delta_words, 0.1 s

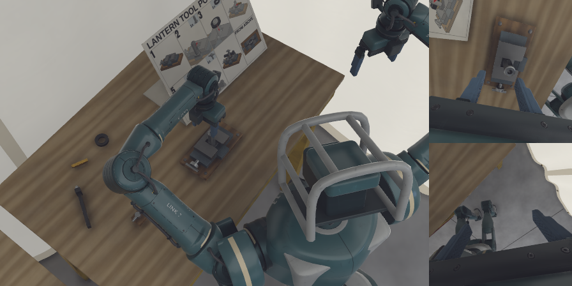R 423 953 814, 0 100 0, 91 0 42, 110. L -24 1108 713, 1 100 0, 81 -1 -59, 54. Base. Camera 2096, 0 86 51, 100 0 0

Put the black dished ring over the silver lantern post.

R right 0 L left 52 down 6 away 5 tipaway 0 open 11 B500500500
